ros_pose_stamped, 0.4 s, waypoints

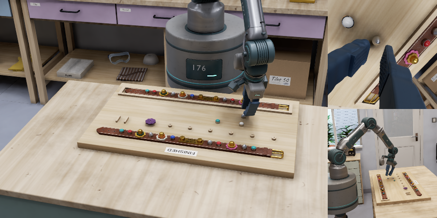R 501 160 66, -32 -7 -95, -92 -21 32, 20. Camera 1890 63 888, -85 -11 -51, -11 99 -3
pose: {position: {x: 0.5011, y: 0.1598, z: 0.0658}, orientation: {x: 0.771, y: -0.615, z: -0.102, w: 0.129}}
gripper: {position: 0.0201}

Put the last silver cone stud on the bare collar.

pose: {position: {x: 0.4976, y: 0.1488, z: 0.0541}, orientation: {x: 0.773, y: -0.612, z: -0.102, w: 0.130}}
gripper: {position: 0.0210}
